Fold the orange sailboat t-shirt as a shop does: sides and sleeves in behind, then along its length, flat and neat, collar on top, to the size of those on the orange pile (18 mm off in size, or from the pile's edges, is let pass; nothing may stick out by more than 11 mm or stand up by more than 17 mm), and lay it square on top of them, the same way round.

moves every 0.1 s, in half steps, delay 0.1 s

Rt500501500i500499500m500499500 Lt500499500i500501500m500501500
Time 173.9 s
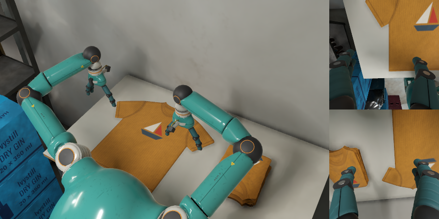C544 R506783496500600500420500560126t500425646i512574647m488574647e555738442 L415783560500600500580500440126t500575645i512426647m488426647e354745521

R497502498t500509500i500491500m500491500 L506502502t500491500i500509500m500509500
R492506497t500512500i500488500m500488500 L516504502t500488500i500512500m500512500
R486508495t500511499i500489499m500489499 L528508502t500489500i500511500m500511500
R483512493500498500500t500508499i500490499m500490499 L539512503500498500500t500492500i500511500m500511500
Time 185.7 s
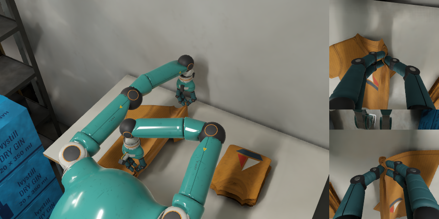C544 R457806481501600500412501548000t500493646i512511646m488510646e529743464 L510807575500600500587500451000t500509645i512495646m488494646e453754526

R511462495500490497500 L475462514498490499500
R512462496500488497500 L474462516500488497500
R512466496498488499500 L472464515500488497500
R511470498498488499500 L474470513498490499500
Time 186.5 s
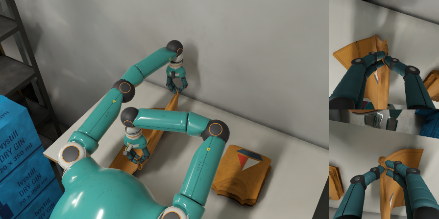C544 R461792479503600499406503535000t500493646i512510646m488509646e531737460 L500792580503600499594497465000t500509645i512495646m488494646e447747528

L499500502
hold
hold
hold
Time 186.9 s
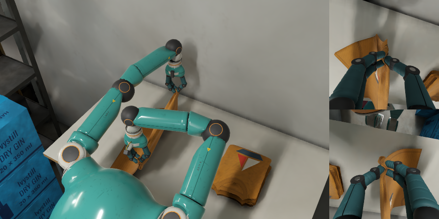C544 R461791479503600498406504534000t500493646i512510646m488509646e531737460 L499792581503600499594497465000t500509645i512495646m488494646e446746529

hold
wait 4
R501492498501498498500 L495490504500498497500
R504484498501494498500 L488478506498494496500
R508480499500492497500 L483474507499492494500
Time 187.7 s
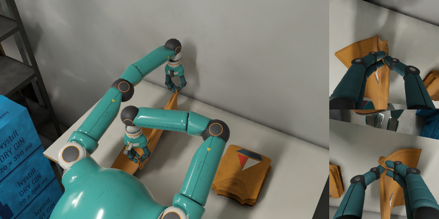C544 R462790479504600499406504533000t500493646i512510646m488509646e531736460 L499791581504600499594496467000t500509645i512495646m488494646e446746529

R512478496499492494500 L481476506499490494500
R517472497497490493500 L477472508497488493500
R520468497497488493500 L473470510497488493500
R524464497499486492500 L469466512497486493500
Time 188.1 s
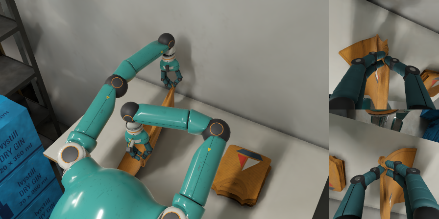C544 R465785479508600498404508526000t500493646i512510646m488509646e531734459 L494785583508600498596491474000t500509645i512495646m488494646e440742531

R527460500498484489500e500476486 L465460515499482492500
R530458502498480489500e502468480 L461456514498480489500
R535454503496478488500e501456471 L458452514498480486500
R539452503498478486500e500460473 L456450513498478486500
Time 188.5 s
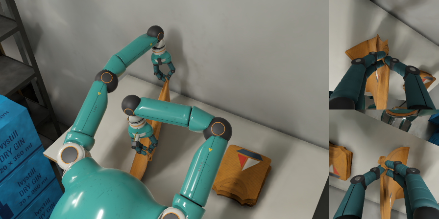C544 R472775479516599499402516510000t500493646i512509646m488509646e532727454 L485775586517598498598483489000t500509645i512495646m488494646e427736533

R540452506499478484500e501470478 L458452512499478487500
R543454508502478484500e500464473 L458454512500478486500
R542454510502478484500e500464468 L459454510502478484500
R544454511502478484500e503476475 L458456507502478484500
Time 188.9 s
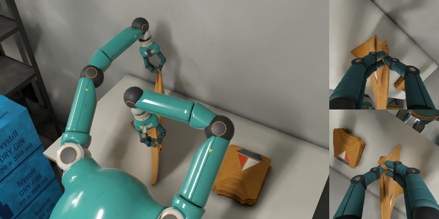C544 R481766480526597502404526496000t500493646i512509645m488509646e532721449 L478766588526596501596474504000t500509645i512495646m488494646e417731534

R545456512502478484500e504482481 L459456506502476484500
R547456516502478484500e504472471 L462458502502476484500
R549458517503478482500e503472468 L463460501502476484500
R551456521504476481500e507480473 L464458502503476482500
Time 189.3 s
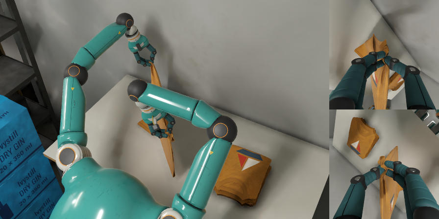C544 R492755484538592509410539479000t500493646i512508645m488509646e534714442 L468755589538592509589461522000t500509645i512495646m488494646e399727532

R555456526507474480500e510486475 L464456502507476480500
R557458533508474479500e515488476 L466456503507474480500e432508489
R559456537508474479500e516492477 L467458501507474480500e439514493
R560456543509474480500i500480490 L472458502509474480500e443518494
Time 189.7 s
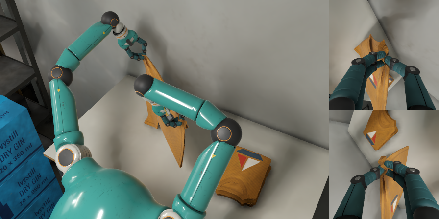C544 R505745491548585522423553465000t500493646i512508645m488509646e537712437 L461745590548585522577447536000t500509645i512495646m488495646e385728530

R561460546512474479500 L474460502512474479500e445516491
R559464549512474479500 L480462503511474481500e457516492
R559466552511476481500 L485464504513476482500e465516495
R556470552512478484500 L488472506512478484500e472518498
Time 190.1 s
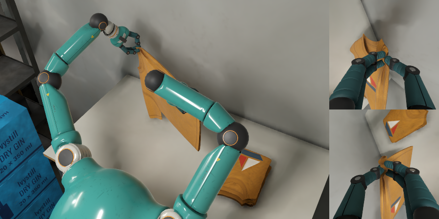C544 R517737500554576536437565457000t500494646i512508645m488509646e540712434 L457737591554576537562435543000t500509645i512495646m488495646e376731528

R552474554513480485500 L491474509510480485500e480516498
R549482552512482486500 L499480512511484488500e489514502
R546486552511484488500 L505484513511486488500e493512503
R545488554511486488500 L509488519511486488500
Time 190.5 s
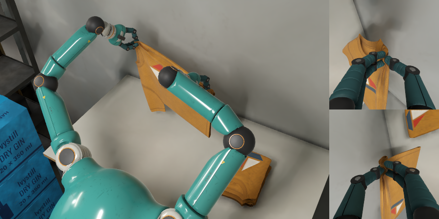C544 R528732512555567550451575455000t500494646i512508645m488509646e545715432 L456732593555566550549425545000t500509645i512495646m488495646e372734528

R547490555511486488500 L511490523510486490500
R548488556511486491500 L515488523509488491500
R549490559510488493500 L520490527510488493500
R550492560510488493500 L524492532510488493500
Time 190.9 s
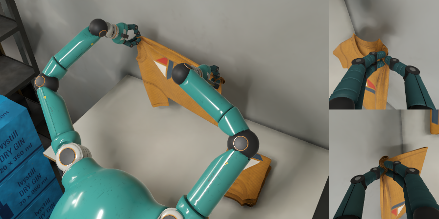C544 R539729525554558560461581457000t500494646i512507645m488509646e548719432 L459729598555558560539419544000t500509645i512495646m488495646e373735529

R549494562510490493500 L526494533509490491500
R547494558510492493500 L526496533507492493500
R542496552507492493500 L527496531508494496500
R536496545506494495500 L525496530506494495500
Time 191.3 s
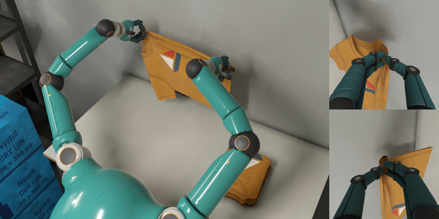C544 R551727539553551568469586460000t500494646i512507645m488509646e550724436 L465728606553551568531414540000t500509645i512495646m488495646e379734531

R533498540505496496500 L524498529505494496500
R527500534504496498500 L520498527504496498500
R522500528504498498500 L517500522504498498500
R518500523504498498500 L514500518
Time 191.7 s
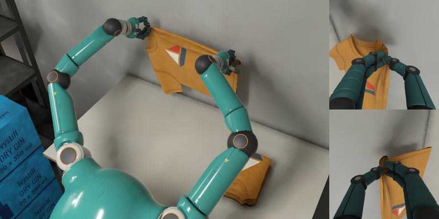C544 R556727546552548571472588461000t500494646i512507645m488509646e549726439 L470728612552548571528412539000t500509645i512495646m488495646e384734533

R513500516 L510500514501498498500
R506500509
L502498501
hold
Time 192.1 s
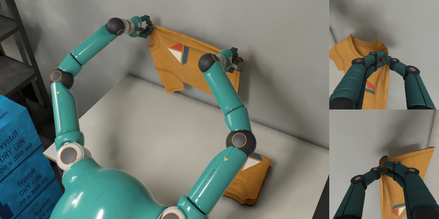C544 R559727549552547572473588462000t500494646i512507645m488509646e549728441 L472728614552547571527412539000t500509645i512495646m488495646e387734533

hold
R501500498
hold
hold
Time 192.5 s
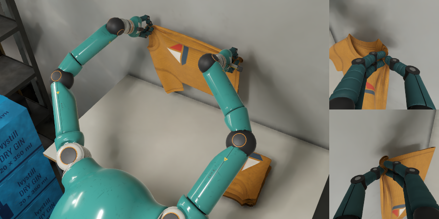C544 R559727549552547572473588462000t500494646i512507645m488509646e549728441 L472727614552547571527412538000t500509645i512495646m488495646e387734533

R501506498 L498506499
R501514498499500502500 L500510497
R501518498 L500516497499500502500
R500520497497500500500 L500520497
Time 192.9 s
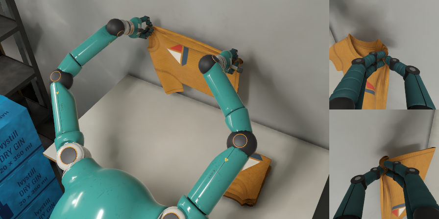C544 R559730549551548571472588462000t500494646i512507645m488509646e550729441 L472729613552548571528412539000t500509645i512495646m488495646e386734533

R496524495496500502500 L497526498498500503500
R495528494496500502500 L495528494496500502500
R494530491496500502500 L494530491496500502500
R494532488495500504500e509500491 L493532490495500504500
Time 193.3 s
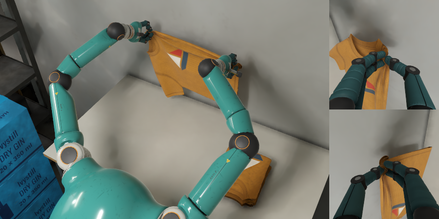C544 R558735548551550570471586459000t500494646i512507645m488509646e552731440 L471735612551550570529413541000t500509645i512495646m488495646e383736534

R490534486495500504500 L491534489495500504500
R489534485495500504500 L489536485495500504500
R483538478495500504500 L483536478495500504500
R479534471495500504500 L479534471493500503500
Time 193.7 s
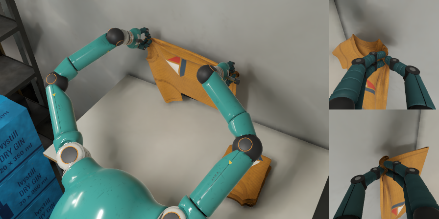C544 R556742545549554568468584456000t500494645i512507645m488509646e553731439 L469742609549554569532416543000t500509645i512495646m488495646e380738533

R475534465494500505500 L473534466492500504500e463504486
R473536462492500504500 L472536463494500505500
R473536462492500504500 L472536463494500505500
R474536464494500505500 L474538464492500504500
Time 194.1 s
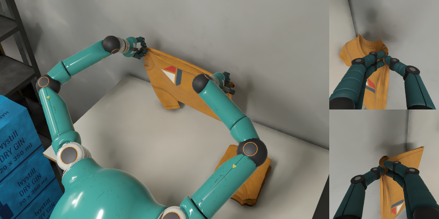C544 R550750537547558566466581452000t500494645i512507645m488509646e557732435 L463750602547558566534419547000t500509645i512495646m488495646e373739531

R475536465494502505500 L475536465492502504500
R475536465492502504500 L475536465492500504500
R475536465492500504500 L474536467494500505500
R475538465491500506500 L474536467494500505500
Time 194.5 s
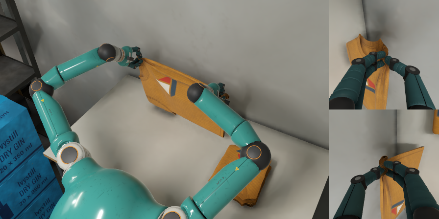C544 R544758530546563563463578449000t500494645i512507645m488509646e559734433 L457758594545563563537422551000t500509645i512495646m488495646e366742528

R475538465491500506500 L475536465492500504500
R474536464494500505500e507500490 L474536464492500504500
R475534465494500505500e507500490 L474536464491500506500
R475536465492500504500e505502493 L475536465491500506500
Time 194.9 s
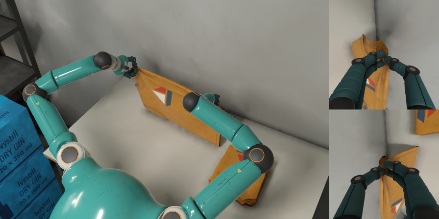C544 R539766522543568560460573445000t500494645i512507645m488509646e561735431 L452766586543568559540427555000t500509645i512495646m488495646e359744525

R475540465491500506500 L476538468493500507500
R475536465491500506500 L474538467493500507500
R475536465491500506500 L475536465492500504500
R477538467491500506500 L474538467491500506500
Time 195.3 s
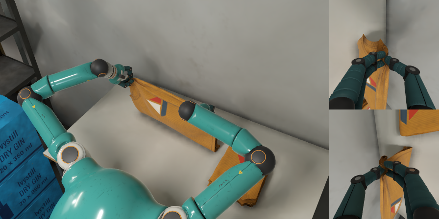C544 R532776513540574555457568440000t500494645i512507645m488509646e563736430 L445776578540573555543432559000t500509645i512495646m488495646e353747521

R476538468491500506500 L476540468490500507500
R476538468490500507500 L478540469490500507500
R476540468490500507500 L476538468491500506500
R479540468490500507500t500528481 L476538468491500506500
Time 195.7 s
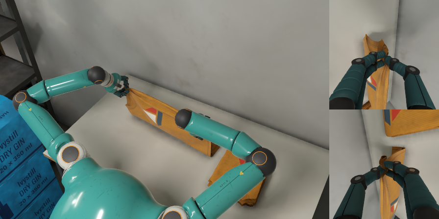C544 R528783507536579550454562436000t500494645i512507645m488509646e563738430 L441783572536578550546438563000t500508645i512495646m488495646e350748519

R479540468490500507500 L476540468490500507500
R478540469490500507500 L478542469487500508500
R476540468490500507500 L478540469487500508500
R476540468488500506500e501506506 L478540469490500507500
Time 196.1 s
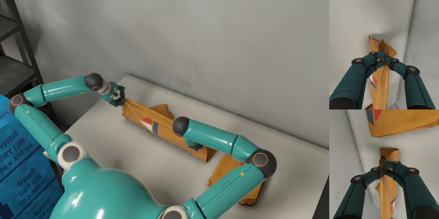C544 R523792500532584544451555432000t500494645i512507645m488509646e564741430 L436792565532584544549446568000t500508644i512495646m488495646e346750515

R478540469487500508500 L476540468490500507500
R478540469489500509500 L478540469490500507500e488508489
R478540469490500507500 L478540469490500507500e490512490
R476540468490500507500 L478538469490500507500e488510489
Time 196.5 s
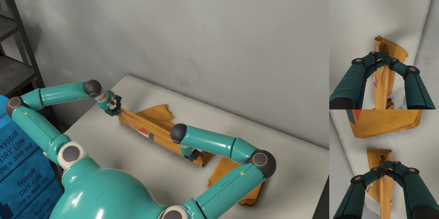C544 R517801493527589537448546428000t500494645i512507645m488509646e565743432 L430801558527589537552454572000t500508644i512495646m488495646e344751513

R476540468490500507500 L475540470490500507500
R479540468490500507500 L476540468490500507500
R479540468490500507500 L478540469490500507500
R478540469490500507500 L478540469490500507500
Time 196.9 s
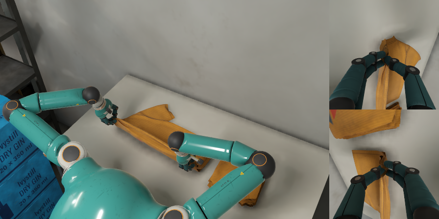C544 R512810486522593530445537425000t500494645i512507645m488509646e565747434 L425810551522593531555462575000t500508644i512495646m488495646e341753510

R478538469490500507500 L476540471490500507500
R478536469491500506500 L478538469490500507500
R479532471491500506500 L479532471491500506500
R481530472491500506500 L480528473492500504500
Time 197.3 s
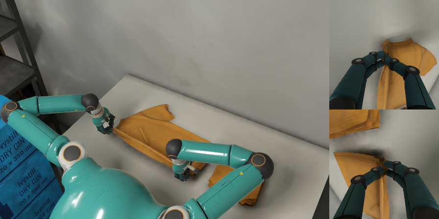C544 R507819479517596523444528423000t500494645i512507645m488509646e565753436 L420819543517596523557472577000t500508644i512495646m488495646e339753507

R481526475491500506500 L480526476492500504500
R482522477494500505500e497508508 L482522477494500505500
R485520480495500504500 L483520478494500505500e495506494
R487516481495500504500 L485518480494498505500e492508494
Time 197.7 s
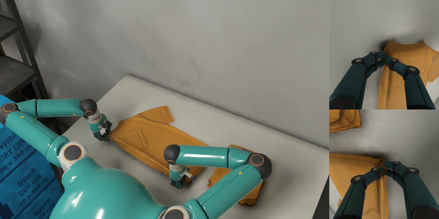C544 R503824473513597518442523421000t500494645i512507645m488509646e564755438 L415825538513597518558478579000t500508644i512495646m488495646e337753505

R488514482495498504500 L487514484495500504500
R489510485495500504500 L490510486496500502500
R491510489 L491510489496500502500
R494508491497500500500 L493508493
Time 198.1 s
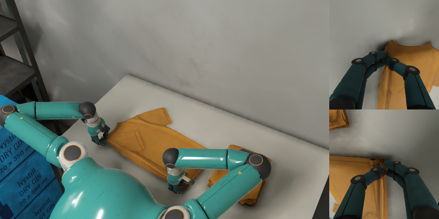C544 R500827470511598515442518421000t500494645i512507645m488509646e564757439 L413827535511598515558481579000t500508644i512495646m488495646e337754504

L496504495499500502500
hold
R500500500
hold
Rt500527482 Lt500474484
R498500499498500503500t500518488i500488494m500486492 L498500499497498500500t500483490i500513492m500513493
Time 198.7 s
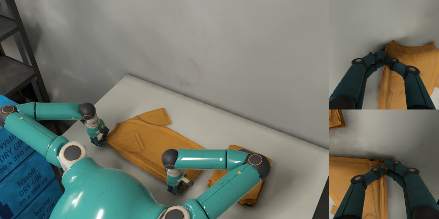C544 R500828469511598514442518420000t500494645i512507645m488509646e564758440 L413828534510598515558482579000t500508644i512495646m488495646e336754504

R498498496497500505500t500498497i500503499m500501498 L498498499496498502500t500500498i500496498m500496499
R498498496495500504500t500484500i500513501m500511500 L498498499495500504500t500513501i500484500m500485501
R498498496496500502500t500482501i500515502m500513501 L498498496495500504500t500516502i500483501m500483501
R497498498496500502500t500483502i500513502m500513502 L498498496496500502500t500516502i500485501m500486501
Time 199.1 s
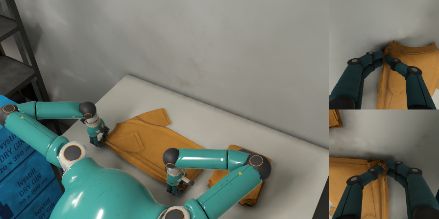C544 R499827469508599512442514420012t500486644i512514645m488515645e564758439 L412827534509599512558486580010t500514644i512487646m488487646e337754505

R498498496496500502500t500494501i500506501m500506501 L498498496496500502500t500506501i500494501m500494500
R500498497498500503500i500501500m500501500 L498498496496500502500m500499500
R498500499498500503500t500502500 L498498499498500503500
R497500498496500502500 L498498499498500503500t500499500
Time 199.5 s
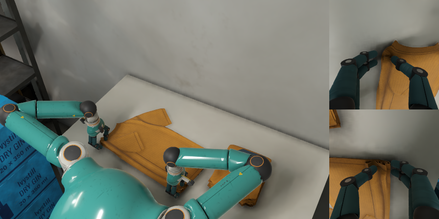C544 R499827468506599509442511420030t500476646i512523647m488523647e565758438 L412827533507599509558489581029t500524646i512477647m488477647e337754505

R498498496496500502500 L498498499496500502500
L498500499
R500500500499500502500
hold
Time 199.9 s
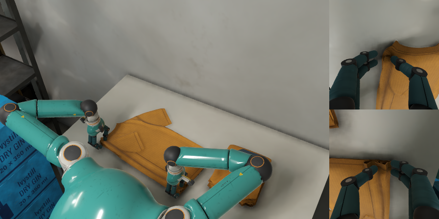C544 R498827467505600507441509419028t500477646i512522646m488522646e565758438 L411827532506600507558491581029t500523646i512477647m488478647e338753506

hold
R500492500t500496500i500504500m500504500 L501492498499500502500t500504500i500497500m500496500
R500482500498500499500t500492500i500508500m500508500 L501482498498500503500t500508500i500492500m500492500
R500470500497498500500 L501470498498500503500
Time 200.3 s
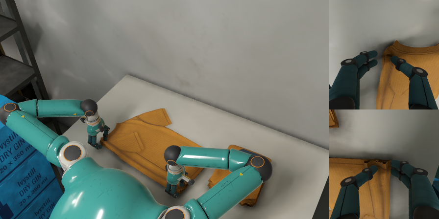C544 R498826467505600507441508419032t500475646i512524646m488524647e565758438 L411826532505600506558492581032t500525646i512476647m488476647e338753506

R500464503496498502500t500495500 L500464500496500502500m500495500
R502462501496500502500 L500462500496500502500
R503462502496500502500 L502462501496500502500
R505462506496500502500 L505462506498500503500
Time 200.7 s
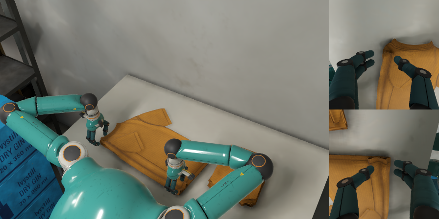C544 R498818468503600504442505419044t500469646i512530647m488530647e565754437 L411818532503600504558495581044t500531646i512470647m488470647e338753507

R507464510496500502500 L509464511498500503500
R510464514e504478488 L511464515496500502500
R513466519498500503500e501482488 L513464519496500502500
R515466523e501488491 L517466522
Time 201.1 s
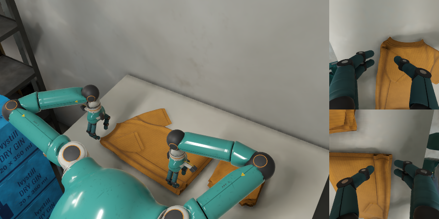C544 R501809471501600502442502419045t500469646i512530647m488530647e565748434 L414809535501600501558498581044t500531646i512470647m488470647e342752511

R517470524497500500500e502490494 L518470523498500503500
R515476520497500500500 L517476522
R511484515 L511484515
L504492508500500500500
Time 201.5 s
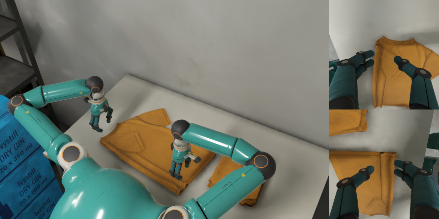C544 R504804475500600500442500419045t500468646i512530647m488530647e565747433 L417804539499600500559500581044t500531646i512470647m488470647e346750515

R502498501
hold
hold
R505500506t500503500i500498500m500498500 L510500507t500497499i500502499m500502499
R510500514500502500500t500509498i500494499m500494499 L521500515t500493499i500506499m500505499
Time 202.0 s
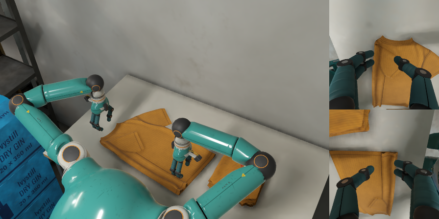C544 R504803475500600500442500419044t500469646i512530647m488530647e565747433 L417803540499600500558500581044t500531646i512470647m488470647e347750516

R517502522t500504500i500497500m500497500 L534502524t500497500i500502500m500502500
R521502529t500499500i500499500m500499500 L542502530t500494498i500505499m500505499
R526504536i500501501m500501501 L553502540500502500500t500503500i500499500m500499500
R530504541m500501500 L561502546
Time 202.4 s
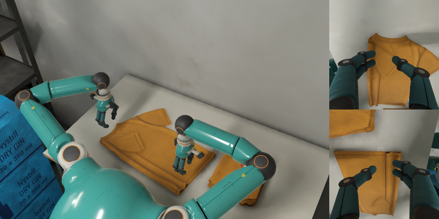C544 R507803480500600500441500419036t500473645i512527646m488527646e565748433 L424803544499600500558500581036t500526645i512473646m488473646e353748521

R532504542i500501500e499504504 L565502546t500504501m500498501e564484541
R532504542 L564504545e565486536
R530506541500502500500 L564504545e567488533
R531510539 L561506546
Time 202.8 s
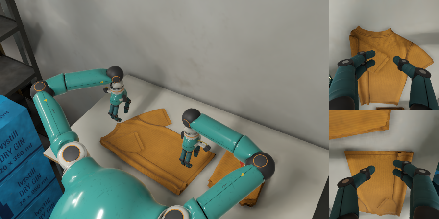C544 R514804489500600500441500419040t500471645i512528647m488528646e565749435 L438804554499600500559501581040t500529645i512473646m488472646e367745530

R531508539 L561504546
R529508538 L562508544501502498500
R527510538 L560508543
R528512537 L559510544
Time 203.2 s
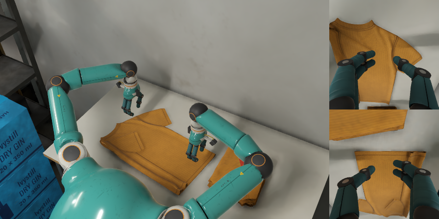C544 R521806497500600499441499420040t500471645i512528647m488528646e564752437 L451805564500600500560501580040t500529645i512472646m488472647e382745537

R526514536 L559514544
R527520534 L559520542
R527526534e494510513 L557526540e574510510
R526528533502502501500 L556534539
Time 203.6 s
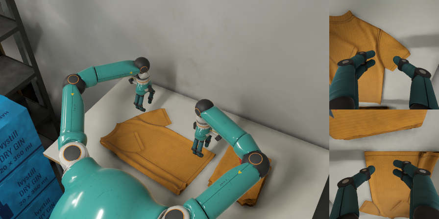C544 R527809505500600499441499420040t500471645i512528647m488528646e563755440 L464808573500600499560501580040t500529645i512472646m488472647e397748541

R522526531 L549532535
R520526524 L541530529
R513520516 L530522524
R509514511501500498500 L520516517
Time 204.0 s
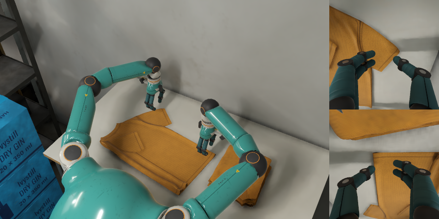C544 R532816512500600500440499420040t500471645i512528647m488528646e561759443 L476816582500600499560501580040t500529645i512472646m488472647e414753542

L511508508
hold
L500500500500500500500
hold
